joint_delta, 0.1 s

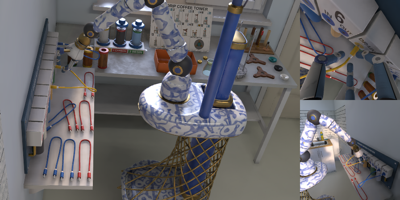R joints 23 25 11 111 -8 15 74, 595 -128 189, 48 -9 -87, 11 -98 16, 32, tips 0 -24 147, 21 14 147, -21 12 146. Torso joints 561. Base. Camera 508 1519 1253, -17 -79 -59, -98 11 14

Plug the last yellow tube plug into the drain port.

R590496578574475351404498t500500500i499497500m500500500 B500500500
